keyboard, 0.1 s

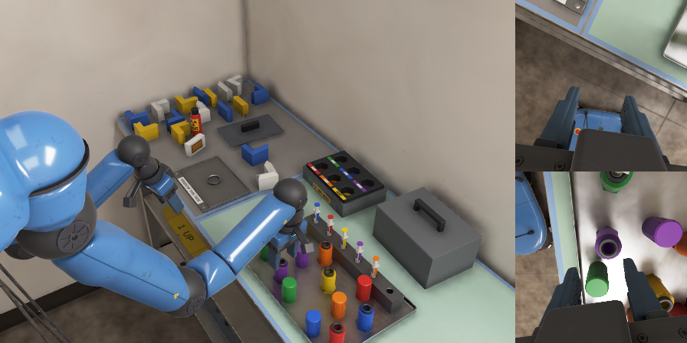R 37 991 908, -7 99 8, 76 0 65, 50. L -252 922 1046, 23 94 25, 74 0 -68, 50. Base. Camera 1104, -2 62 79, 100 3 0

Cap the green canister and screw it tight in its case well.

R> d4 f5 s9 k1 q2 l1
